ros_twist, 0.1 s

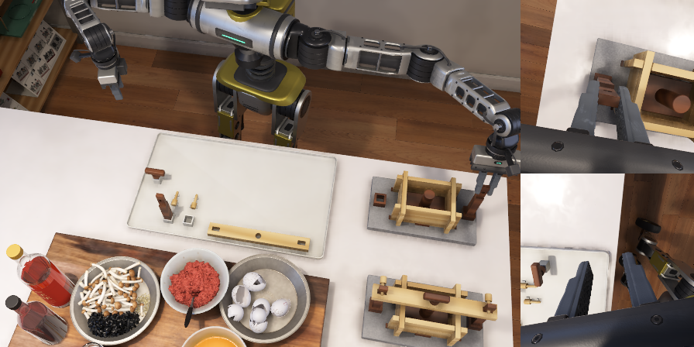R 351 -260 223, 0 0 -100, -84 -54 0, 34. L 188 771 177, 33 10 -94, 28 -96 0, 19. Base. Camera 1036 612 1432, -44 -27 -86, -46 89 -4

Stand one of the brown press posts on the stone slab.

right_twist: {linear: {x: 0.000, y: 0.000, z: 0.000}, angular: {x: 0.00, y: 0.00, z: 0.00}}
right_gripper: {position: 0.034}
left_twist: {linear: {x: 0.000, y: 0.001, z: -0.028}, angular: {x: 0.00, y: 0.00, z: 0.00}}
left_gripper: {position: 0.000}
cmd_vel: {linear: {x: 0.000, y: 0.000}, angular: {z: 0.00}}
